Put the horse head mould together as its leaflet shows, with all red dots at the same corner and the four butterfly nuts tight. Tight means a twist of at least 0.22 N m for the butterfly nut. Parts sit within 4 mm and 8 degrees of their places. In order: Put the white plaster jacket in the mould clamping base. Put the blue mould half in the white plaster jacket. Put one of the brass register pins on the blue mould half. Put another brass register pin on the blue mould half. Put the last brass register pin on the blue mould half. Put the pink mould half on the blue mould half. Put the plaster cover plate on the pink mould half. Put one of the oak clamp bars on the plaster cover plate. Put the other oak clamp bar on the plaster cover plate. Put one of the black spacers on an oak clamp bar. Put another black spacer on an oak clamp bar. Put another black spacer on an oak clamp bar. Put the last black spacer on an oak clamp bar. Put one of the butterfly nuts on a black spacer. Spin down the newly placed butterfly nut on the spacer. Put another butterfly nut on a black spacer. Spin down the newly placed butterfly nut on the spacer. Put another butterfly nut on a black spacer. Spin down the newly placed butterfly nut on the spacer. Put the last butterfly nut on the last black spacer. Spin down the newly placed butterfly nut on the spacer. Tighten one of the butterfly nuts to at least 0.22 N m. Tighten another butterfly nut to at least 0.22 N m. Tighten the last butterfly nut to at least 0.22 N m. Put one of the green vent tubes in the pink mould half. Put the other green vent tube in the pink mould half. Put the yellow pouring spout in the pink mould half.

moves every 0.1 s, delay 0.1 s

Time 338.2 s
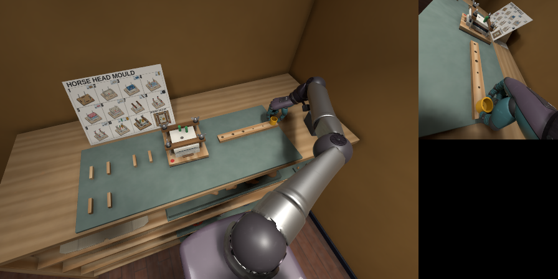C552 R581673417500600500403500522016t515524624i515568625m507543572r490540563l479539557e591616329

R499476499t500509498m500500497
R499464499m500500497r500500497l500500498
R490456496
R474451490500499500500m500500497r500501497l500500498
R455457484500498500500e513476481
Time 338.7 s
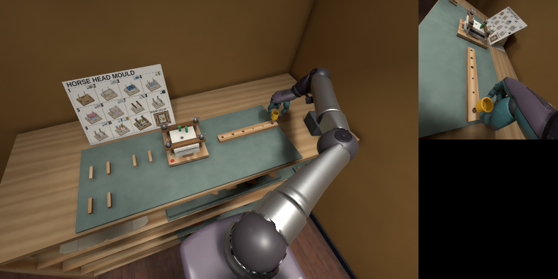C552 R580661417500600500403500522016t515525624i515568625m507543568r490540560l479540554e591610328

R438468479500497500500e514482479
R428480476500497500500m500501497r500501498l500501499
R424485474500496500500
R422487473500496501500
R422487473500496501500e499486497
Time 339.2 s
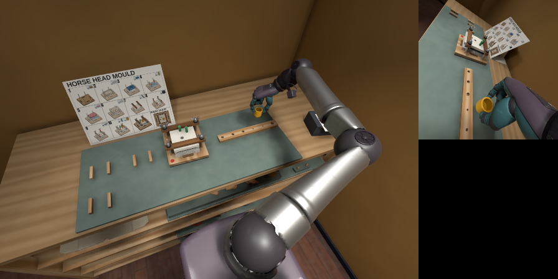C552 R550649407501600500402500517017t515525624i515568625m507544563r490542557l478541552e596599320

R422488473500496501500r499501499l500501499e495487502
R422488474e492487506
R422488474500497501500e487484510
R422488474500497501500e484483513
R423488473500496501500e480483516
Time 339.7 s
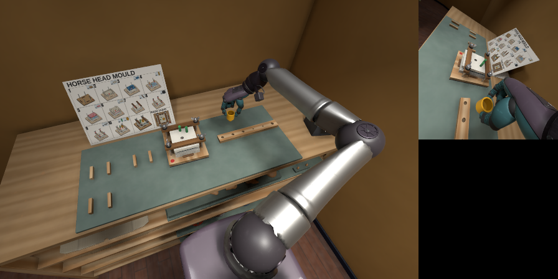C552 R517644397500600500401500513017t515525624i515568625m507545563r490542556l478542551e592593322

R423488473500496500500e476483519
R423488473500496500500e472482521
R422488474500496500500e468482523
R425493475500497501500e466485524
R431502476500497501500e466490523
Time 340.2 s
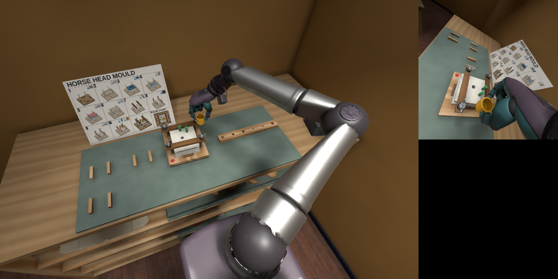C552 R488640387500600500400500507017t515525624i515568625m507545563r490542556l478542551e583586329

R447515481e473498520
R467527488501498500500e483507515
R485532494e492512511
R496529497
R499520498500500501500
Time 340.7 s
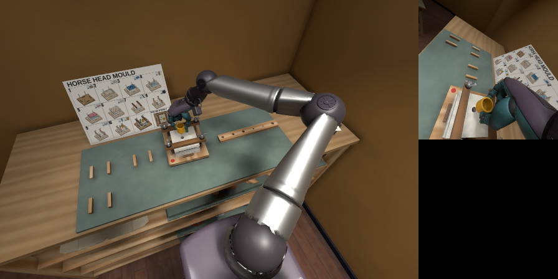C552 R470648382500600500400500505017t515525624i515568625m507545563r490542556l478542551e573585337

hold
hold
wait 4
R501500500
hold
hold
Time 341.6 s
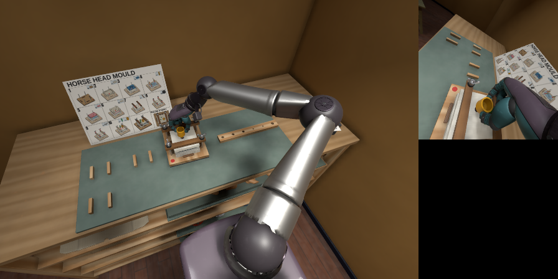C552 R470652381500600500400500505017t515525624i515568625m507545563r490542556l478542551e573588338

hold
hold
R499502499499500495500
R498504500499500490500
R496505500499500487500
R495505500499500487500
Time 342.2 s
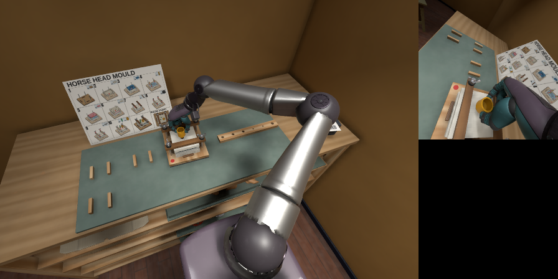C552 R470654382506600499400506505017t515525624i515568625m507545563r490542556l478542551e570586339

R496504499
R498503499
R499502499
R499501500
R500500499500500503500
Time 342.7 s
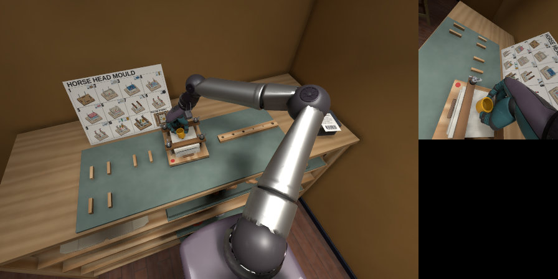C552 R469655382515599498401516505017t515525624i515568625m507545563r490542556l478542551e564582341

R502500499501500507500
R506499499501500512500
R508500499501500513500
R506500499500500510500
R504501499
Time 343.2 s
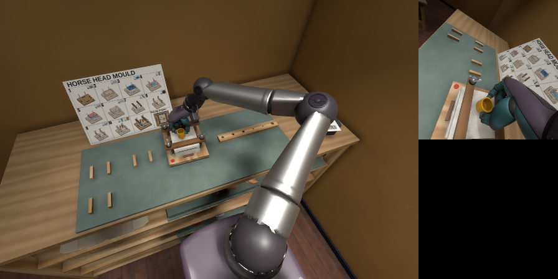C552 R470655382503600499400503505017t515525624i515568625m507545563r490542556l478542551e570586340

R501501498500500502500
hold
hold
hold
R500503500
R500506499
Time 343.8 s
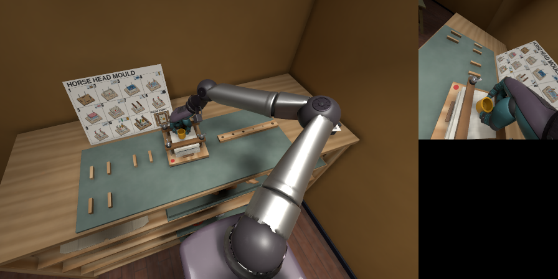C552 R471656382500600499400500505017t515525624i515568625m507545563r490542556l478542551e573589339

R500508499
R501508499
R501506499
hold
hold
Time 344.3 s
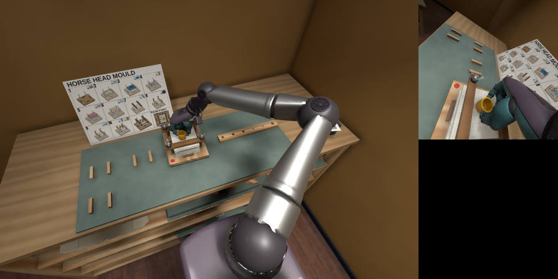C552 R471659382500600499400500505017t515525624i515568625m507545563r490542556l478542551e573590339

hold
Rt500504499i501495499
Rt500499500i500499500
Rt500498500i500502500
Rt500496500i500504500
Rt500494500i500507500m500499503r500499502l500499501
Rt500495500m500500506r501497503l501497503
Rm500498507r500499506l500499504
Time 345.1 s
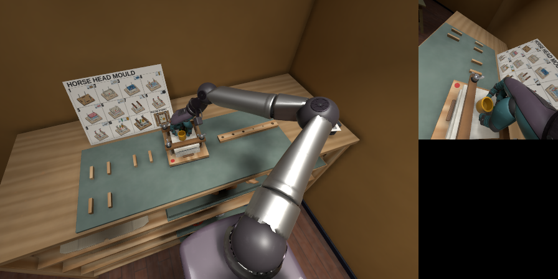C552 R471659382500600499400500505024t515520624i515574625m507544564r490542557l478541551e573590339

Ri500501500m500500506r500499504l501499503
R500494499m500500505r500500503l501500506
R500484499r500500502e501497498
R505471500501500500500m500500503r500500502
R515458500r500500502
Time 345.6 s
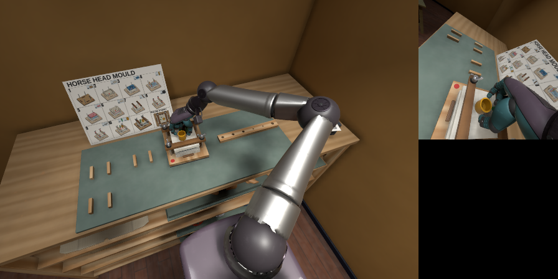C552 R471656382500600499400500505027t515518624i515576625m507544573r490540563l479539558e573590339

R531455501r500500502
R549459502r500500502e530491473
R561467503r500500502e535498470
R565472504500500500500e535502469
R558477503
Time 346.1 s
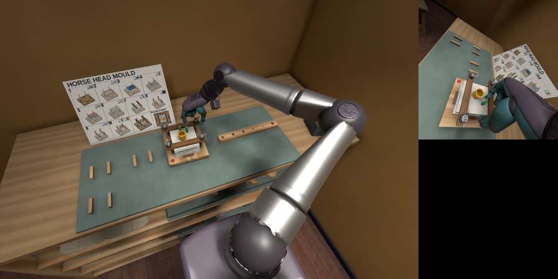C552 R487640383500600500400500505027t515518624i515576625m507543574r490540566l479539559e582585330

R546482502
R530488501
hold
hold
R501499499
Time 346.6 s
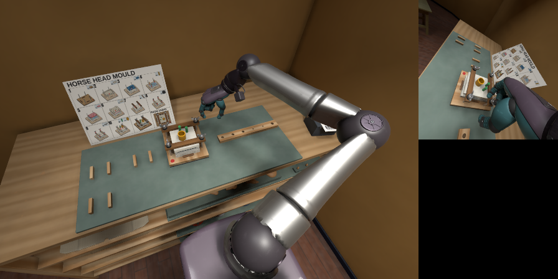C552 R503634384500600500400500505027t515518624i515576625m507543574r490540566l479539559e590585322

hold
hold
hold
hold
hold
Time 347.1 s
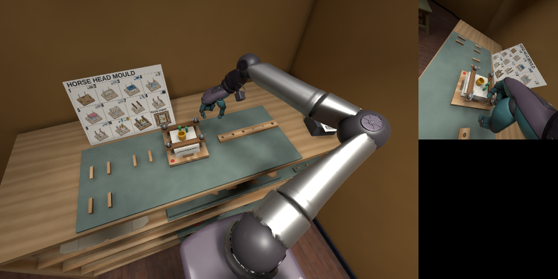C552 R503634384500600500400500505027t515518624i515576625m507543574r490540566l479539559e590585321

hold
hold
hold
hold
hold
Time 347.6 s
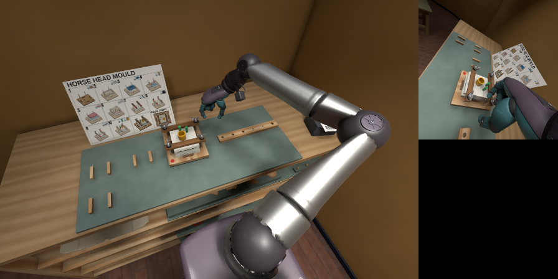C552 R503634384500600500400500505027t515518624i515576625m507543574r490540566l479539559e590585321

done
